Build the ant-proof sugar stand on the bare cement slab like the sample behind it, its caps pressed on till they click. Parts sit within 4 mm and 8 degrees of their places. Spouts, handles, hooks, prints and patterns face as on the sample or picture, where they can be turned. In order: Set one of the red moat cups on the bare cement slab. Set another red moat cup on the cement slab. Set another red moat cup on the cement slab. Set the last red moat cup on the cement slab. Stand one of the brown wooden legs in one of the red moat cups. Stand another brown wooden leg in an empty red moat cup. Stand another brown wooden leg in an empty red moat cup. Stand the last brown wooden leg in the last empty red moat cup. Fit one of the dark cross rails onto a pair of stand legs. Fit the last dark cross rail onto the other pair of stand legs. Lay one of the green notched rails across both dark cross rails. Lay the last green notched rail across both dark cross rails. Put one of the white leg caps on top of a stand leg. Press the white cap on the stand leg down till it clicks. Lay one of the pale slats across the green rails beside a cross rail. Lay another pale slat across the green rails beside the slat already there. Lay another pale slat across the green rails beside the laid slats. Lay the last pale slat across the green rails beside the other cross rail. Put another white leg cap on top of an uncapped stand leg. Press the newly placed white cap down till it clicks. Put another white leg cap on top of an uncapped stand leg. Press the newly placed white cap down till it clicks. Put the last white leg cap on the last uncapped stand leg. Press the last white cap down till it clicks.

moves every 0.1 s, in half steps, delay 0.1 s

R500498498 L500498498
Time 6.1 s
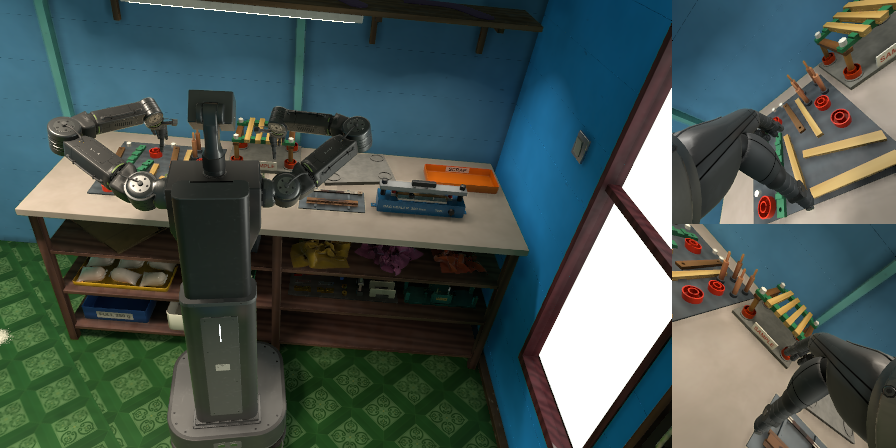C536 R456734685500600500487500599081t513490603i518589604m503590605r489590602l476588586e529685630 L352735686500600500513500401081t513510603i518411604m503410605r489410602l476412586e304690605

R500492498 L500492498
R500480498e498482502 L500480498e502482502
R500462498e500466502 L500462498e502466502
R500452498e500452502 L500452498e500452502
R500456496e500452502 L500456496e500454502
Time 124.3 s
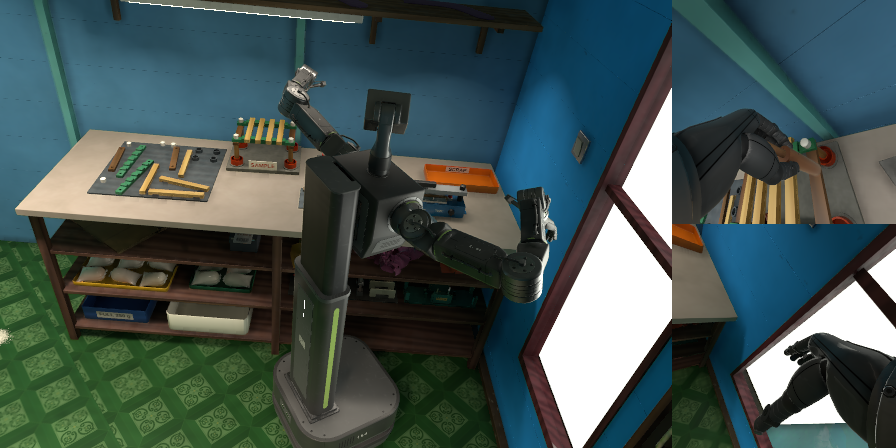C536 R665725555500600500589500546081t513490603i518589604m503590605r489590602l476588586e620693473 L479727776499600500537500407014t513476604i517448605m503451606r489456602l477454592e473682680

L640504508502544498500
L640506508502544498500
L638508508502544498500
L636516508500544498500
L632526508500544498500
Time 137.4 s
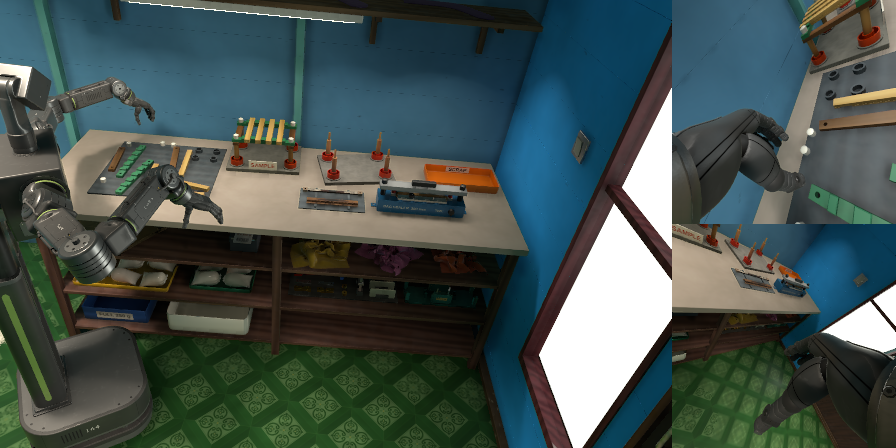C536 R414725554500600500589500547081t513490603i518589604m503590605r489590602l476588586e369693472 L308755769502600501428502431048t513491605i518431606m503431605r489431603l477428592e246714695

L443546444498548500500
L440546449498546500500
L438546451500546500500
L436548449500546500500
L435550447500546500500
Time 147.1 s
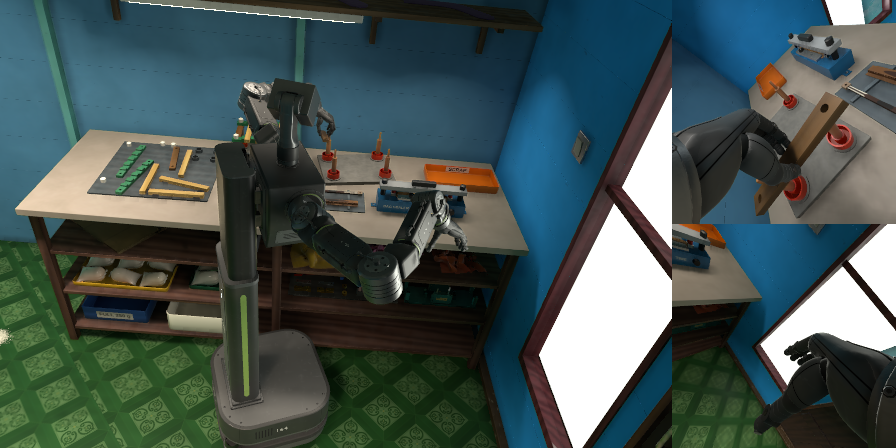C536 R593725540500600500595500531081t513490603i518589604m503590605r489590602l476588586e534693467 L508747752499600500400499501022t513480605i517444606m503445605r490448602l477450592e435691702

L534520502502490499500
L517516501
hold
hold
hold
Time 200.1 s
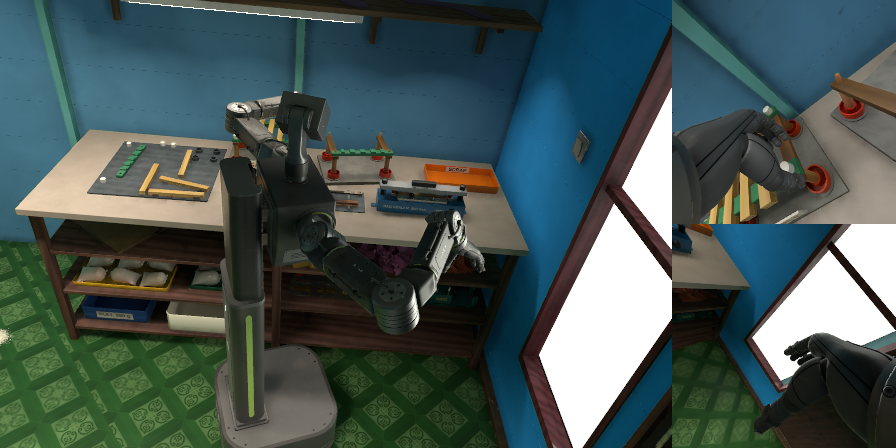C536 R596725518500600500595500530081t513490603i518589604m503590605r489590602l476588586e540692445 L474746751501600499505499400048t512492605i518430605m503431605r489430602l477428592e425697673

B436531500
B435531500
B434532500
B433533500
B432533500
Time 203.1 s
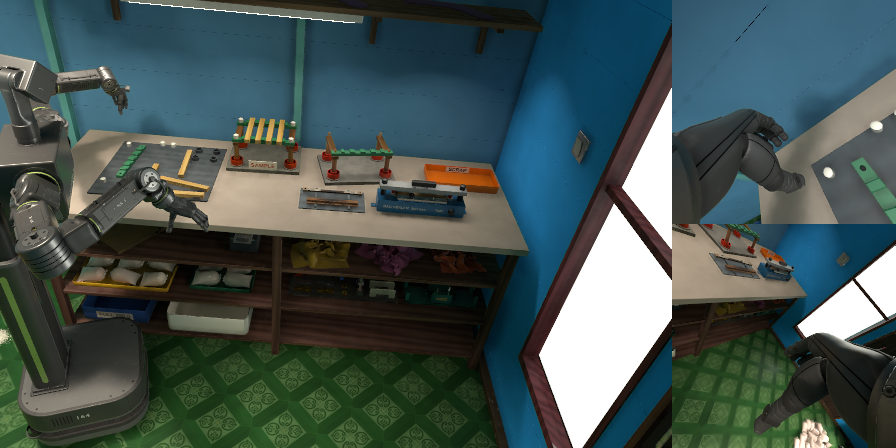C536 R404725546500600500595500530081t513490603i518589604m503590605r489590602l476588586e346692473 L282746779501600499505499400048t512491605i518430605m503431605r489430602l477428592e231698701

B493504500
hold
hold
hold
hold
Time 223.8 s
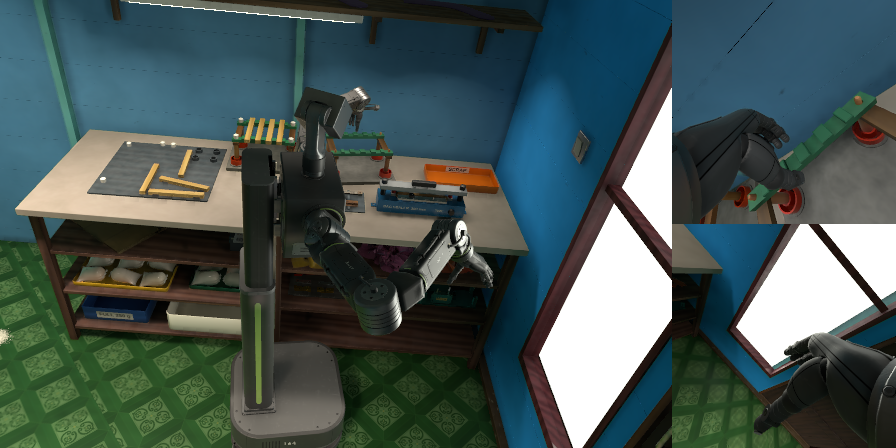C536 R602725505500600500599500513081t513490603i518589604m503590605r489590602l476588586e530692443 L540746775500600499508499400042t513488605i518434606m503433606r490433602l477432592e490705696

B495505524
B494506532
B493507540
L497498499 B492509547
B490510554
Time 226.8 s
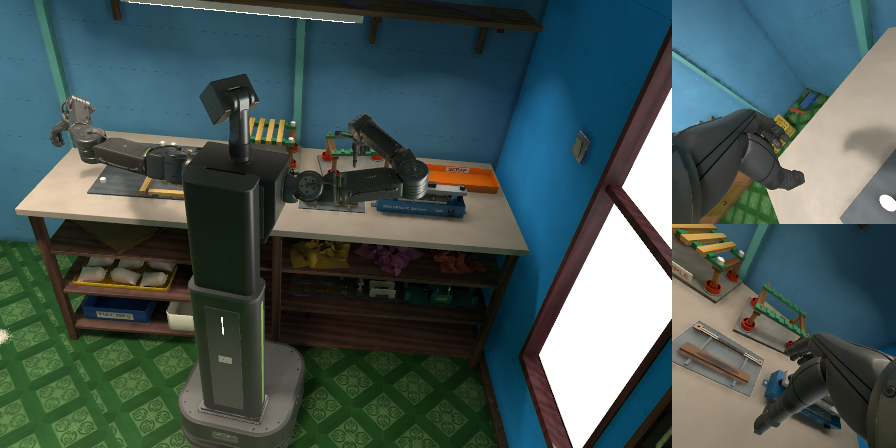C536 R534725664500600500520500598081t513490603i518589604m503590605r489590602l476588586e569692576 L258746693501600500597499475042t513488605i518434606m503433606r490433602l477432592e317705620

hold
hold
hold
hold
hold
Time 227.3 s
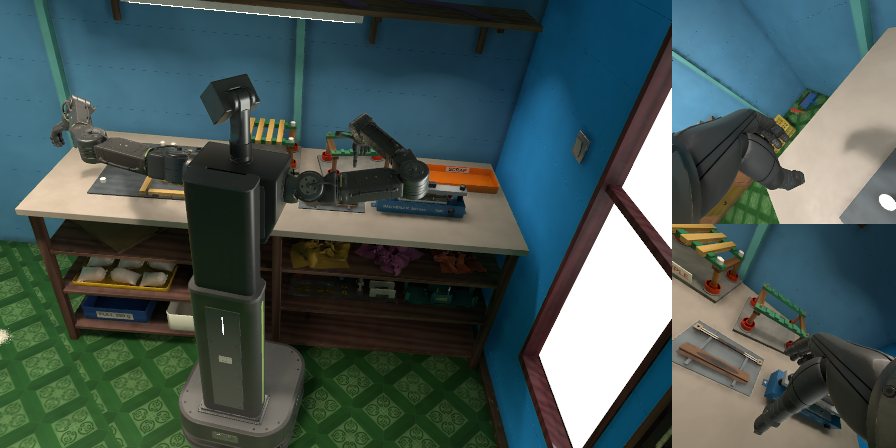C536 R534725664500600500520500598081t513490603i518589604m503590605r489590602l476588586e569692576 L259746693501600500597499475042t513488605i518434606m503433606r490433602l477432592e317705620

L504500499
L514516503500506500500
L526536508500514500500
L538556512500524500500
L550570515500532500500
L558582517501538501500
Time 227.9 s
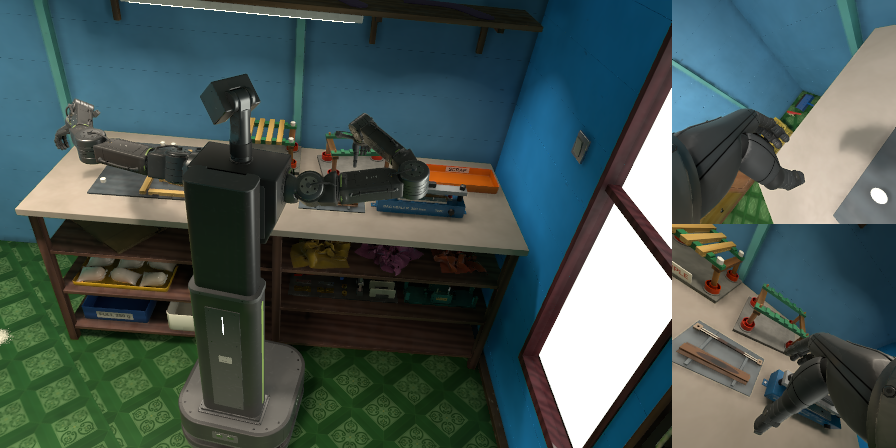C536 R534725664500600500520500598081t513490603i518589604m503590605r489590602l476588586e569692576 L262751695501600500595499469042t513488605i518434606m503433606r490433602l477432592e316705618

L564590517501542501500
L565596519500544500500
L564596520500544500500
L554584516501536499500
L541570512501526499500
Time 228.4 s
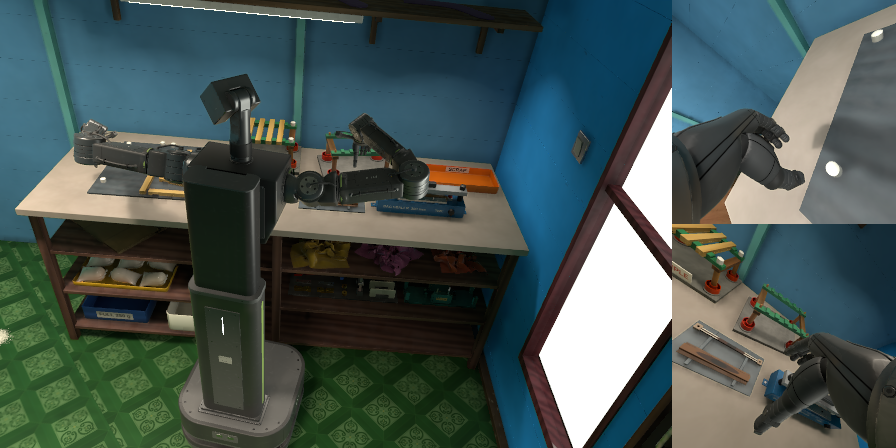C536 R534725663500600500520500598081t513490603i518589604m503590605r489590602l476588586e569692576 L275771699500600500581500442042t513488605i518434606m503433606r490433602l477432592e316706616

L526552505
L516538501500508500500
L508522500
hold
hold
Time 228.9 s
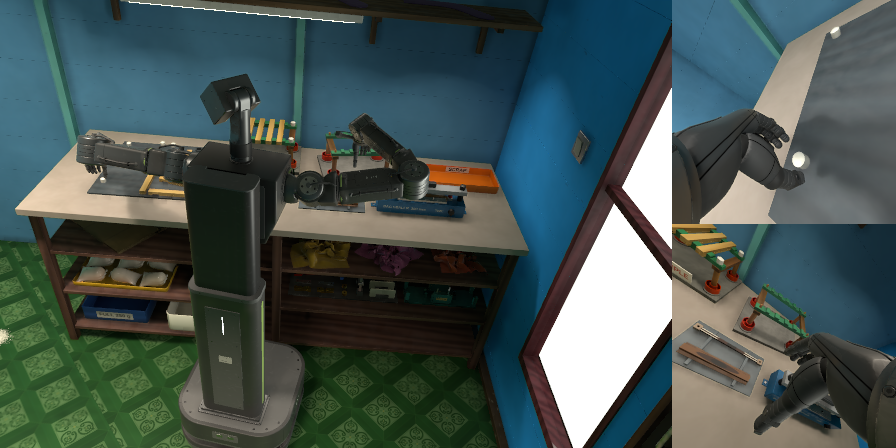C536 R534725664500600500520500598081t513490603i518589604m503590605r489590602l476588586e569692576 L281782701500600500573500432042t513488605i518434606m503433606r490433602l477432592e316708618

hold
hold
L499510499t500494500i500505500m500506500r500505500l500503500
L499520499500498500500
L499526499t500494500i500506500m500506500r500505500
L499520499t500494499i500506499m500506499r500505500l500503500
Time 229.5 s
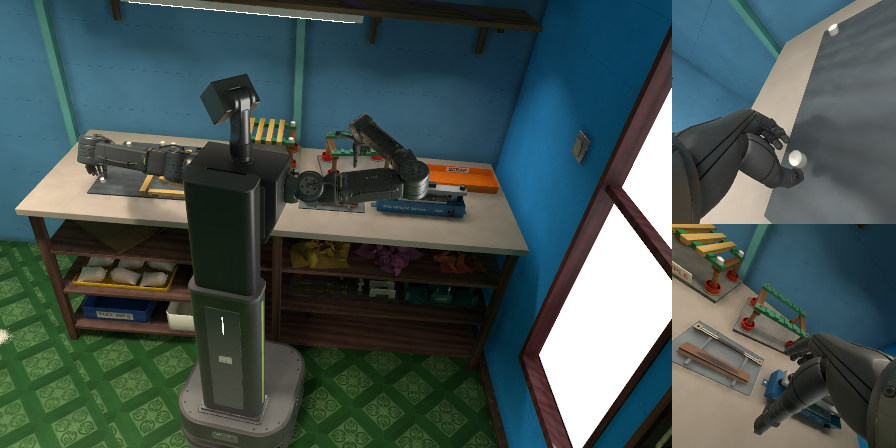C536 R534725663500600500520500598081t513490603i518589604m503590605r489590602l476588586e569692576 L280784701500600500573500432035t513485605i518437606m503437606r490436602l477434592e317709619

L501512499t500494500i500506500m500506500r500505500l500503500
Lt500494500i500505500m500506500r500505500
Lt500495500i500504500m500505500r500505500l500503500
L500498497t500495500i500505500m500506500r500505500l500503500
Lt500494500i500505500m500506500r500505500l500503500
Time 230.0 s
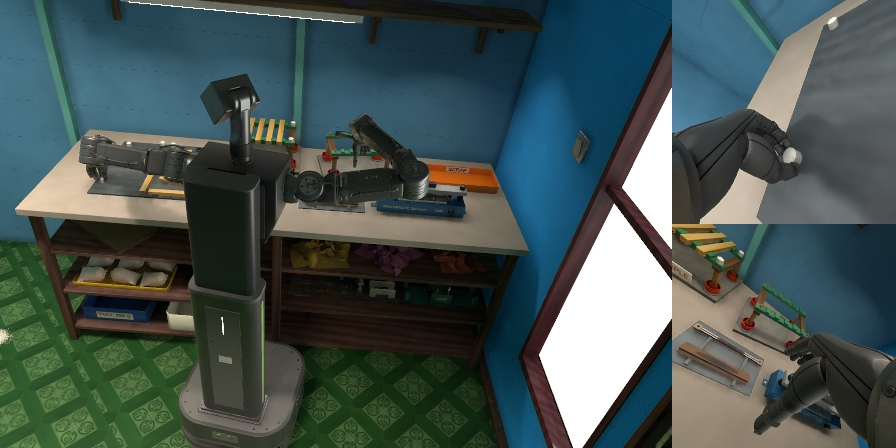C536 R534725663500600500520500598081t513490603i518589604m503590605r489590602l476588586e569692576 L280787701500600500574500433018t513476605i518445605m503446606r490444602l477438592e317710620

Lt500499500i499500500m500506500r500505500l500504500
Lt500496498i499502499m500501499r500507500l500507500
Lt500491497i499504499m501501499l500511500
Lt500489497i500505499
L501496499t500492498m500502499
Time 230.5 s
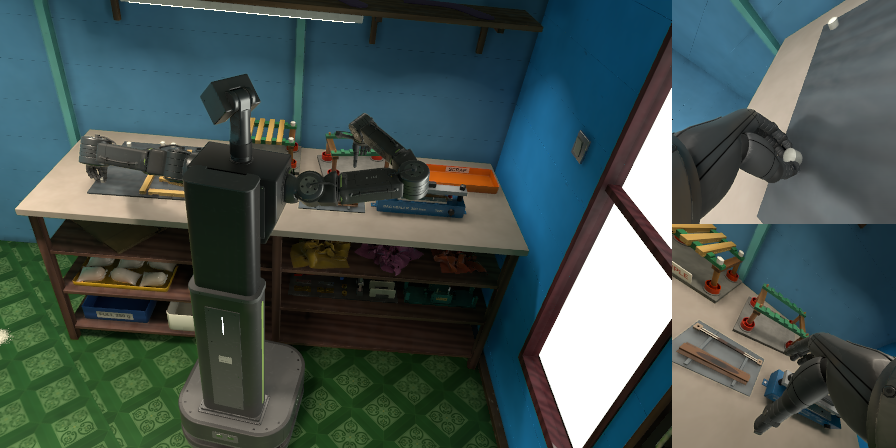C536 R534725663500600500520500598081t513490603i518589604m503590605r489590602l476588586e569692576 L280787701500600500574500433015t513476605i517446605m503449606r490452602l477446592e317710620

L501482499
L501466499m500503498
L501450499
L501444499
L500456497
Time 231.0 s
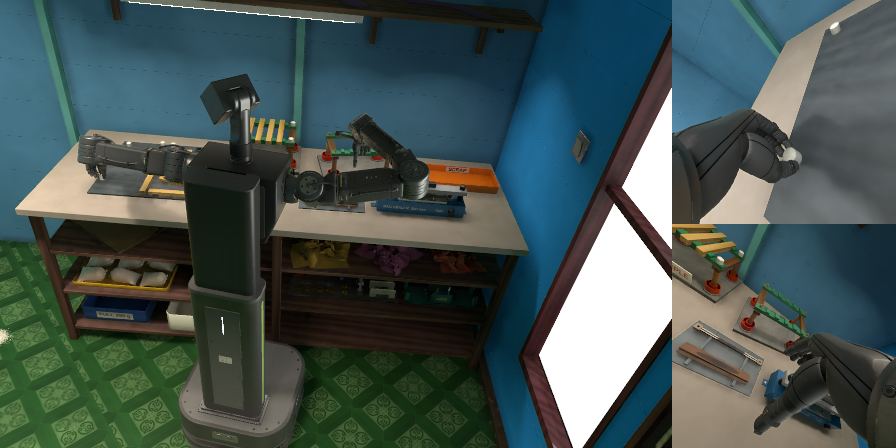C536 R534725664500600500520500598081t513490603i518589604m503590605r489590602l476588586e569692576 L280782701500600500574500433015t513475605i518446606m503449605r490453602l477451592e316708618

Lt500492498
hold
hold
Li500506498
Lt501491498
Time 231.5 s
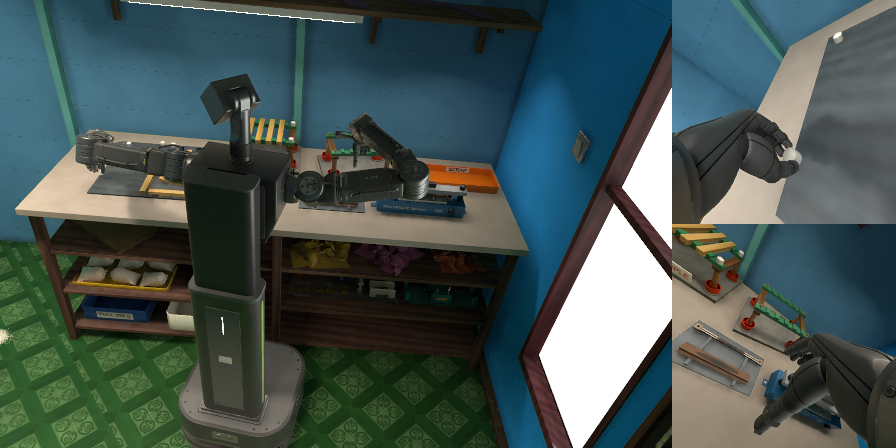C536 R534725664500600500520500598081t513490603i518589604m503590605r489590602l476588586e569692576 L280778701500600500574500433015t513475605i518446606m503448605r490453602l477451592e316707617

B501497500
Lm500503499 B503490500
B507479499
B511468499
Lt501490497 B514459499
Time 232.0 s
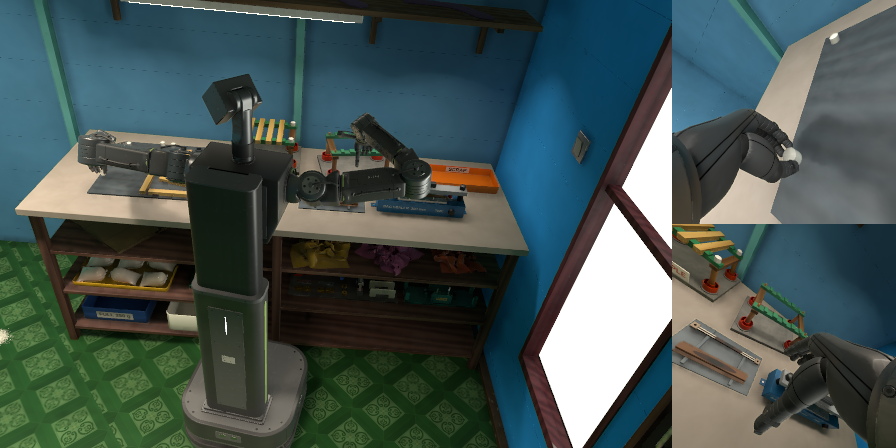C536 R540725664501600500521500598081t513490603i518589604m503590605r489590602l476588586e578693577 L286778702501600500574500432015t513475605i518446605m503449605r490453602l477451592e325707618

B516451499
B518444499
B520440498
B521438498
B521438498
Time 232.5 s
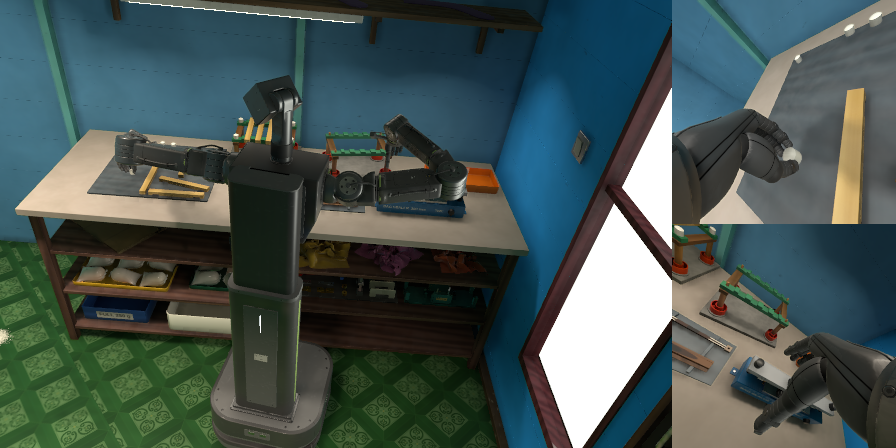C536 R568725667500600500521500598081t513490603i518589604m503590605r489590602l476588586e602692579 L314778706500600500574500432014t513474604i518446605m503448605r490453602l477451592e349707621

B520439499
B519442499
B517448499
B514456498
B511465499
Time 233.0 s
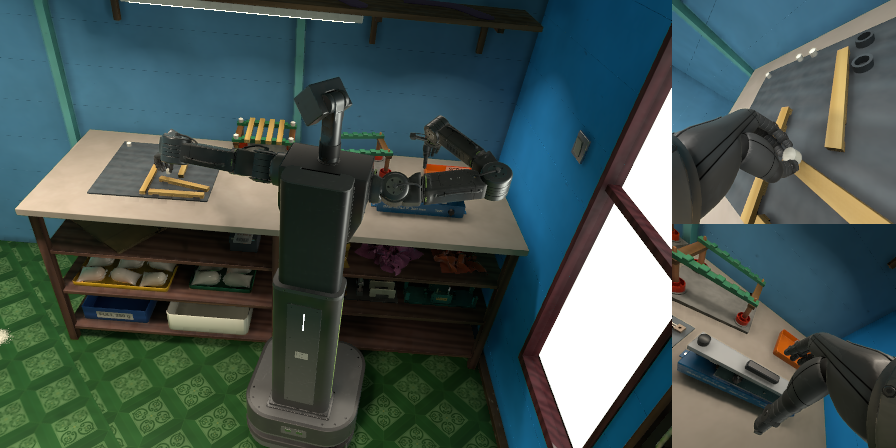C536 R605725670500600500522500598081t513490603i518589604m503590605r489590602l476588586e640692582 L351777711500600500573500432014t513474604i518446605m503448605r490453602l477451592e388707626

B508474499
B505485500
hold
hold
hold
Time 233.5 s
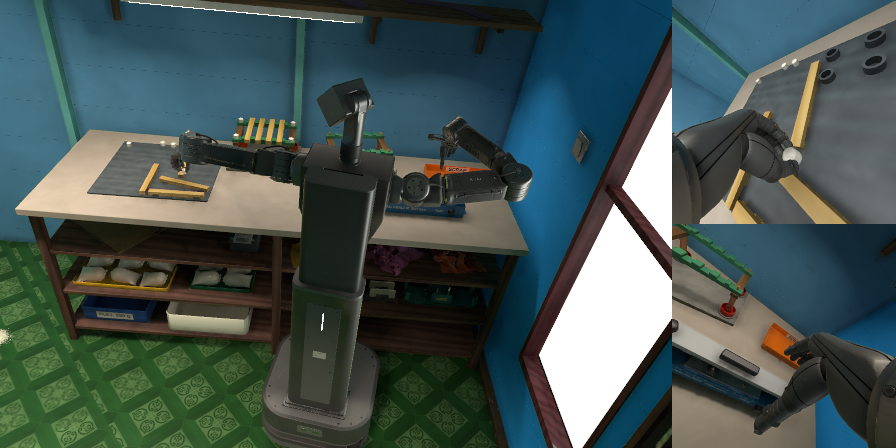C536 R616725671500600500522500598081t513490603i518589604m503590605r489590602l476588586e648692583 L362777712500600500573500432014t513474604i518446605m503448605r490453602l477451592e396707627

hold
Lt502491498i499507498
hold
hold
hold
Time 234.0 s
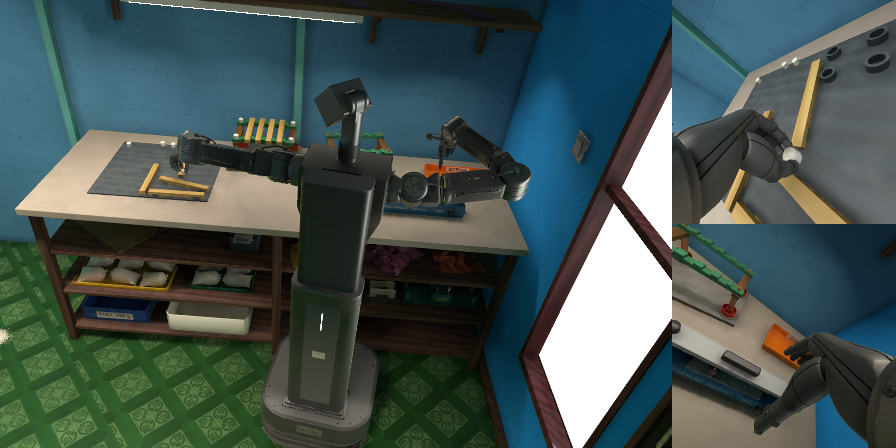C536 R615725671500600500522500598081t513490603i518589604m503590605r489590602l476588586e648692583 L361778712500600500573500432015t514474605i518446605m503449605r490453602l477451592e395707627

L521494501500504500500
L548488504500508500500
L574482509500512500500
L592478510500516500500
L608476514500520500500
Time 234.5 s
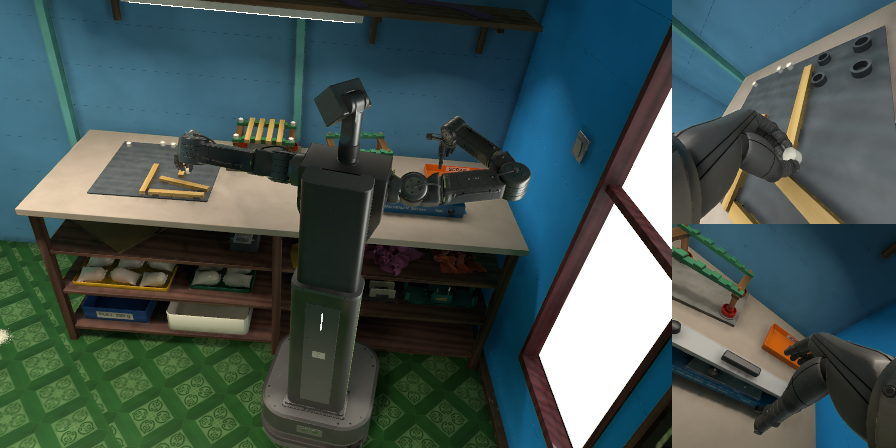C536 R614725671500600500522500598081t513490603i518589604m503590605r489590602l476588586e648692583 L367777713500600500570500429015t514474605i518446605m503449605r490453602l477451592e395706626

L622474516500524500500
L631472516501528499500
L635470517501530499500t500491497
L635470517500530497500
L635470517499530499500
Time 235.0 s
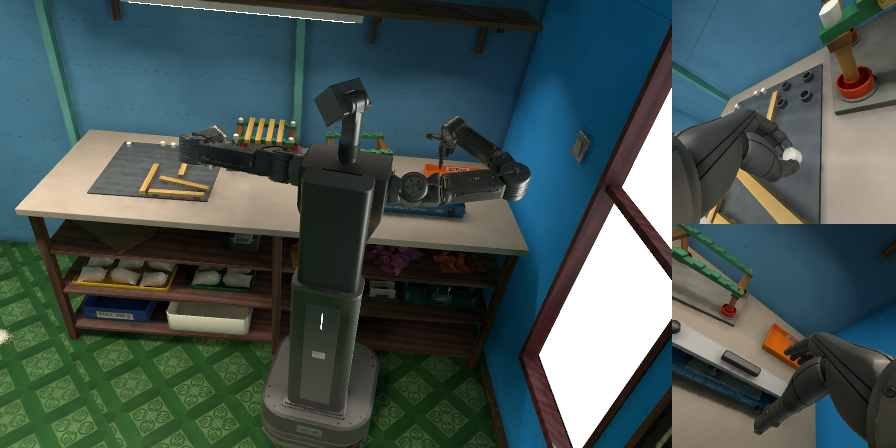C536 R614725671500600500522500598081t513490603i518589604m503590605r489590602l476588586e648692583 L395771717499600500555501417014t514474605i518446605m503449605r490453602l477451592e395705626

L635470517499532499500
L635472517500532500500
L635470517500534500500
L635470517501534499500
L635470517500534497500
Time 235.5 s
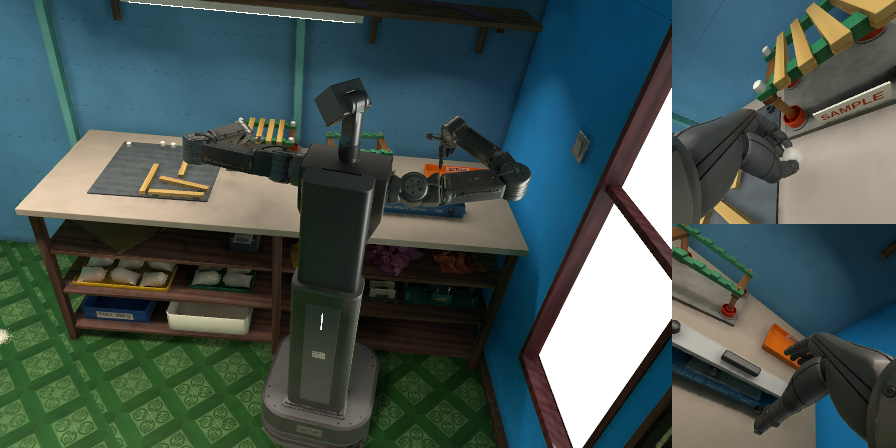C536 R614725671500600500522500598081t513490603i518589604m503590605r489590602l476588586e648692583 L424765721499600500534500406014t513474604i518446605m503449605r490453602l477451592e398708633

L634472516500534497500
L633472516500532500500e532518563
L634472516500532500500e539512570
L634470516500534500500e546512574
L635470517500534500500
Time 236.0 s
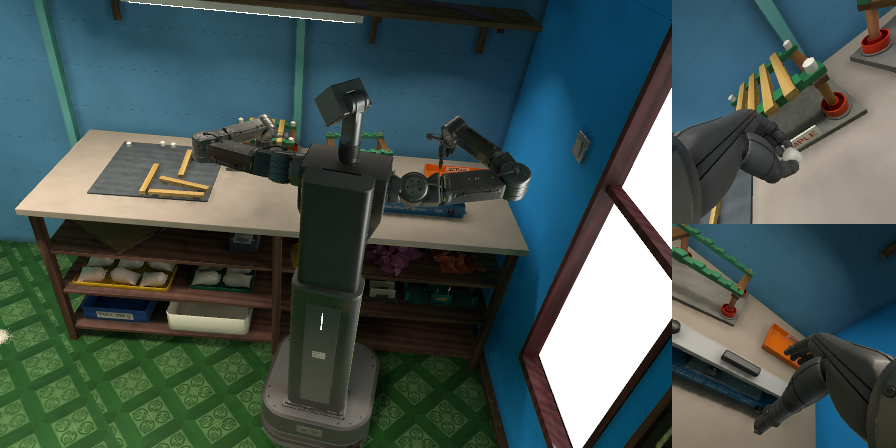C536 R614725671500600500522500598081t513490603i518589604m503590605r489590602l476588586e648692583 L449760724500600500513500401014t513474604i518446605m503449605r490453602l477451592e403712643

L632470517500532500500
L632472517501532499500
L632472517501532499500
L634470516501530499500t499491498
L633470516501530499500e580490570
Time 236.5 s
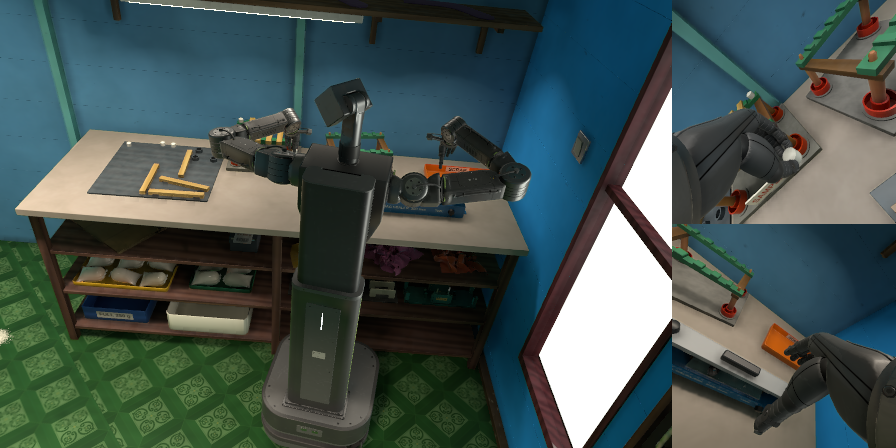C536 R615725671500600500522500598081t513490603i518589604m503590605r489590602l476588586e648693583 L477754729499600500489500401014t513474604i518446605m503449605r490453602l477451592e415715659

L634472516500528500500e587480568
L631472516500526500500e588480561
L625476516500524500500e591478555
L607484512501520499500e578476543
L584492510501516499500e562478531
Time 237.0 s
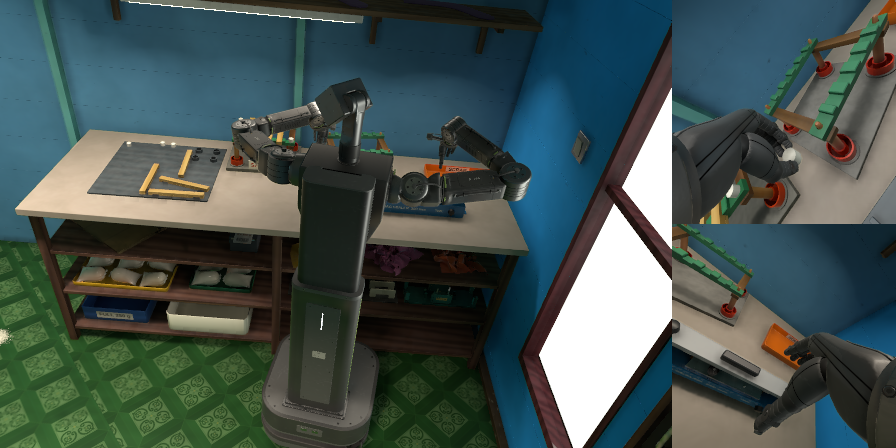C536 R615725671500600500522500598081t513490603i518589604m503590605r489590602l476588586e648692583 L506748733499600499469499405015t512475605i518447605m503449605r490453602l477451592e433712673

L555502505501510499500e544492520
L533510503501506499500t502491497
L514512500
hold
hold
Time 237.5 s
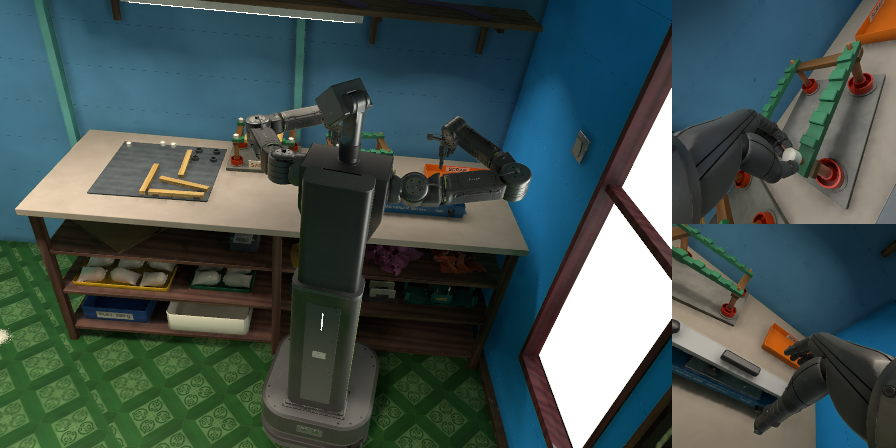C536 R615725671500600500522500598081t513490603i518589604m503590605r489590602l476588586e648692583 L518749734499600500462500408015t513475604i518447605m503449605r490453602l477451592e442710677

hold
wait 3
L496500499
hold
hold
hold
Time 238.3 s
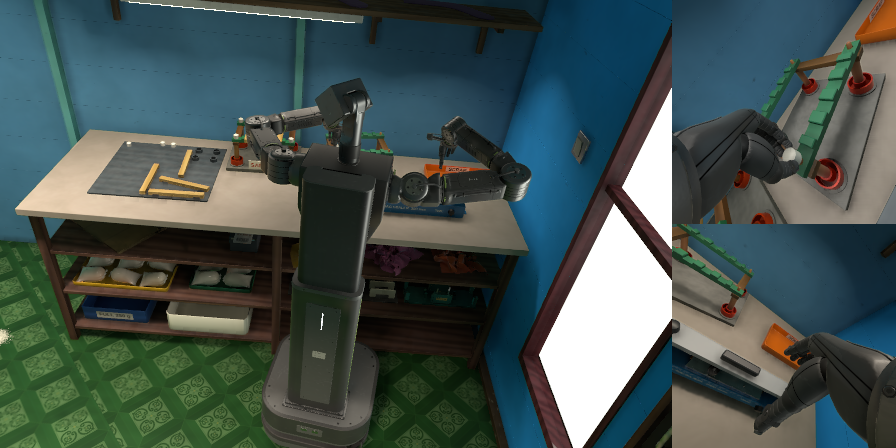C536 R615725671500600500522500598081t513490603i518589604m503590605r489590602l476588586e648692583 L518749734500600500462500408015t513475604i518447605m503449605r490453602l477451592e442710677

L497502500
L497504503500502500500
L496510502
L497514500
L499518499
L499518499
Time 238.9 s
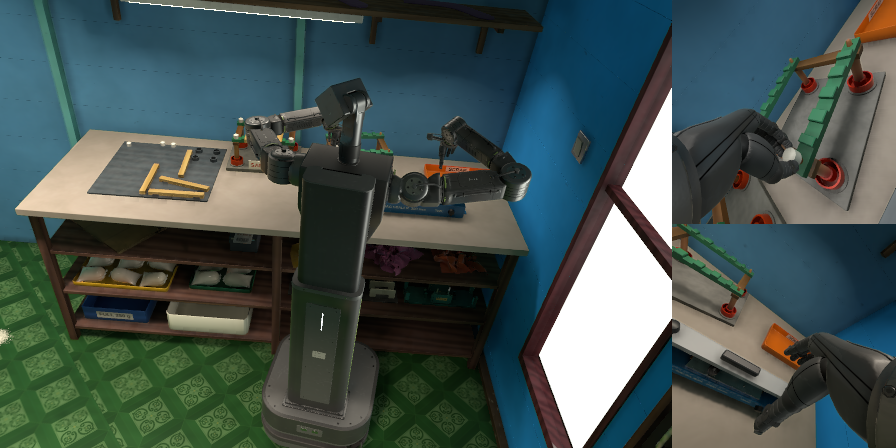C536 R615725671500600500522500598081t513490603i518589604m503590605r489590602l476588586e648692583 L518751735500600500461500408015t513475604i518447605m503449605r490453602l477451592e442712677

L500514497
hold
hold
hold
L499502499t501493499i500505499
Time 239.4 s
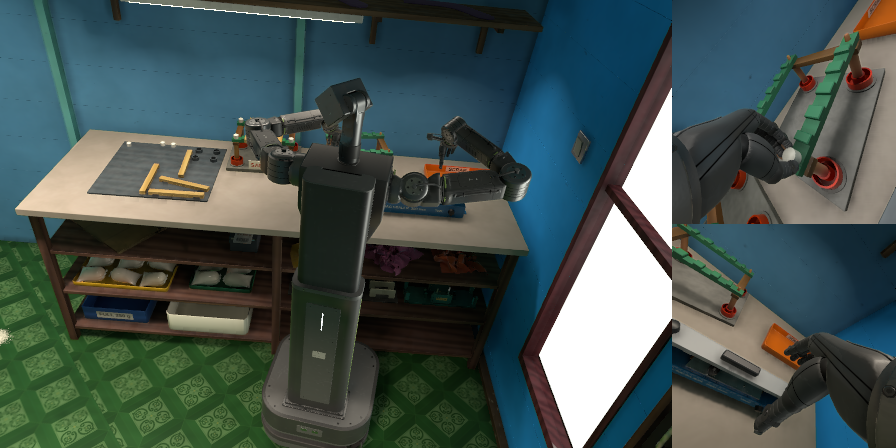C536 R615725671500600500522500598081t513490603i518589604m503590605r489590602l476588586e648692583 L518753735500600500461500408015t513475604i518447605m503449605r490453602l477451592e442712677

Lt500498500i500502500m500501500
Lt500501500i500499500m500499500r500499500l500499500
L497498497t500501500i500498500m500498500r500498500l500498500
L498484496t500502500i500498500m500497500r500497500l500497500
L498470490t500502500i500497500m500497500r500497500l500497500
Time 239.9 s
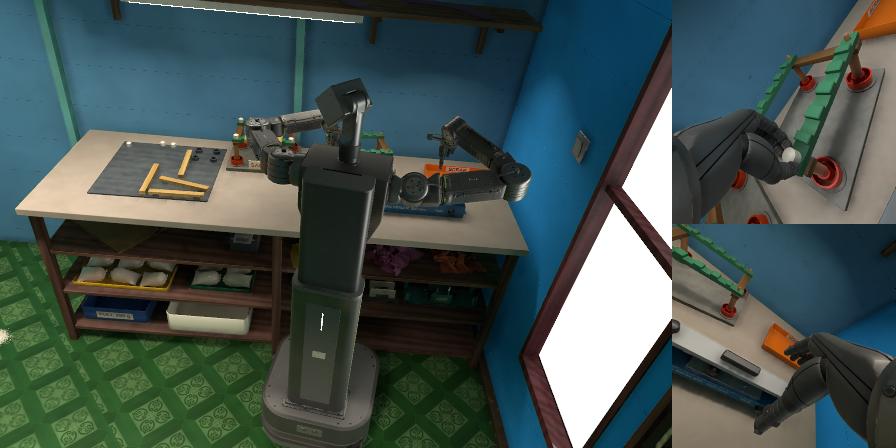C536 R615725671500600500522500598081t513490603i518589604m503590605r489590602l476588586e648692583 L518753735500600500461500408018t513477605i518445606m503448605r490452602l477450592e442712677

L494472478t500505500i500495500m500493500r500493500l500493500
L489484465t500504500i500496500r500489500l500493500
L489498468r500491500l501493500
L492506479499500499500r500494500l500494500
L494516492
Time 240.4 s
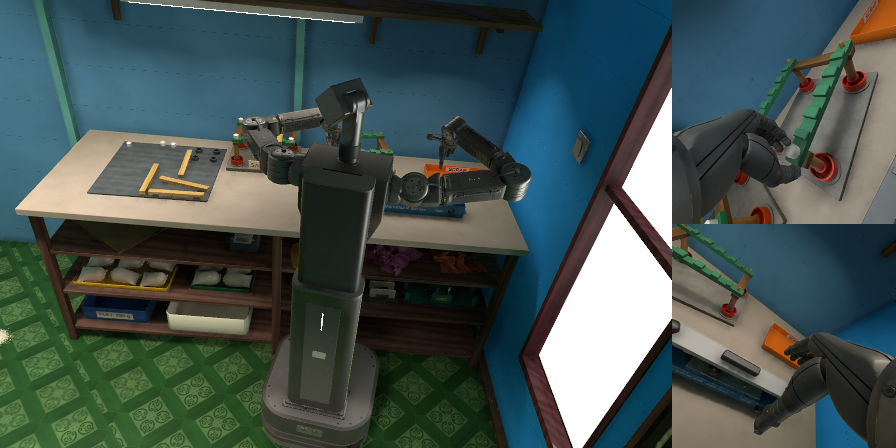C536 R615725671500600500522500598081t513490603i518589604m503590605r489590602l476588586e648692583 L517750730500600500461500408028t512481605i518440606m503440605r490441602l478441592e439711676

L496524499
L496532502
L494538503
Lm501499501
L493536502m501498502
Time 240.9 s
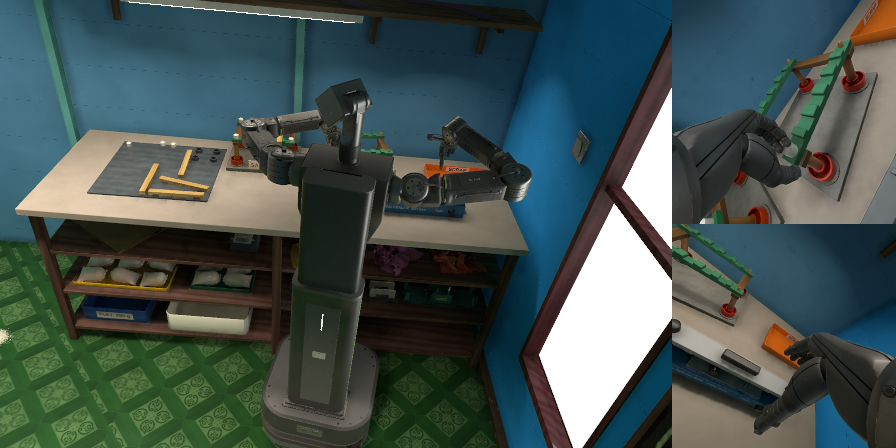C536 R615725670500600500522500598081t513490603i518589604m503590605r489590602l476588586e648692583 L517751730502600502461502408026t512481605i518442604m503442604r490440602l477438592e438713675

Li500497501m501497502
Li499496502m501496503
Li499495502m500495503
hold
L496528499i499494502m500494503
L497514497m500494503
L497502497m500493503
L497492497i500495502m500494503e503484503
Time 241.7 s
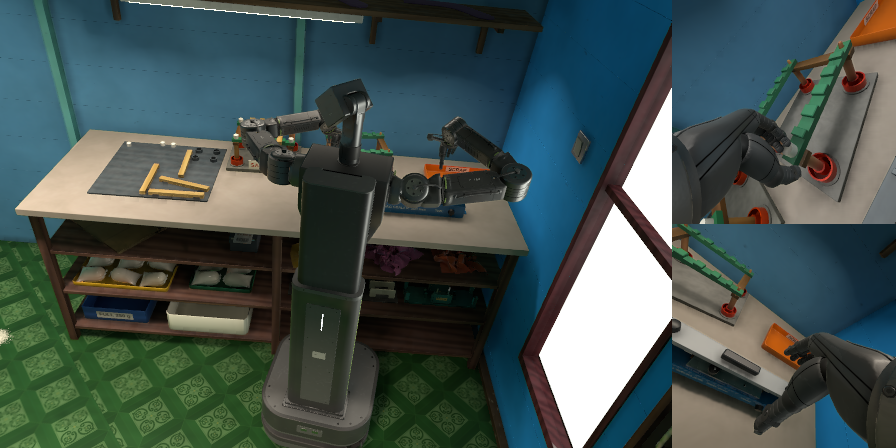C536 R615725670500600500522500598081t513490603i518589604m503590605r489590602l476588586e648692583 L517751730502600502461503408027t512481605i517441605m503441604r490440602l477438592e438713675

L502488507
L508490524
L511502529i500502499
L508522521i500504499m500503499
L505530510m500504498
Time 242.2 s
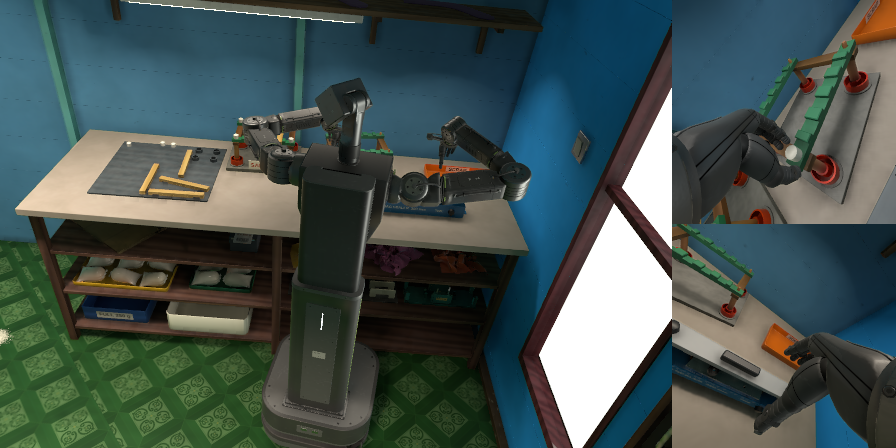C536 R615725671500600500522500598081t513490603i518589604m503590605r489590602l476588586e648692583 L518750733500600499461500408033t512481605i517437607m503436607r490440602l477438592e441711677

Lm500504498
L497510500
hold
hold
hold
